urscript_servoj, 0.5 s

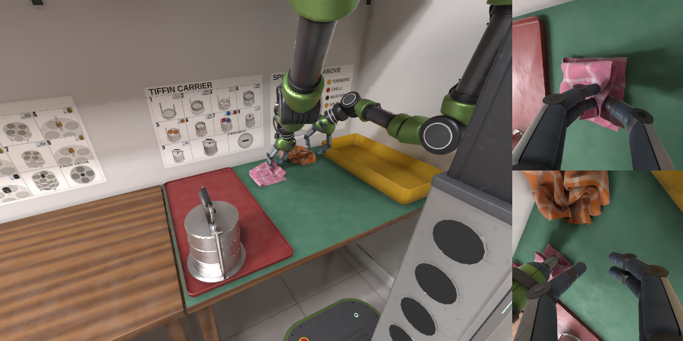R joints 0 -1 97 44 -60 119, 545 -131 121, 20 17 -97, -62 -74 -26, 32, tips 0 -25 145, 12 24 147, -12 24 147. L joints -24 33 42 11 -63 105, 620 35 45, 14 45 -88, 0 -89 -45, 0, tips 0 6 143, 12 -5 144, -12 -6 144. Torso joints 738. Base. Camera -228 466 570, 80 -33 -50, -40 -92 -4
servoj([-0.0012, -0.0223, 1.6913, 0.7698, -1.0552, 2.0771]) # right
rq_move(190) # right
set_thumb([0.000, -0.025, 0.145]) # right
set_index([0.012, 0.024, 0.147]) # right
set_middle([-0.012, 0.024, 0.147]) # right
servoj([-0.4154, 0.5698, 0.7254, 0.1841, -1.1035, 1.8406]) # left
rq_move(255) # left
set_thumb([0.000, 0.006, 0.143]) # left
set_index([0.012, -0.005, 0.144]) # left
set_middle([-0.012, -0.006, 0.144]) # left
set_torso([0.738])
set_base([0.000, 0.000, 0.0000])

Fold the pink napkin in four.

set_thumb([0.000, -0.026, 0.145]) # right
set_index([0.012, 0.025, 0.146]) # right
servoj([-0.4200, 0.6044, 0.6299, 0.1927, -1.0405, 1.8303]) # left
set_thumb([0.000, -0.007, 0.136]) # left
set_index([0.012, 0.002, 0.141]) # left
set_middle([-0.012, 0.001, 0.141]) # left
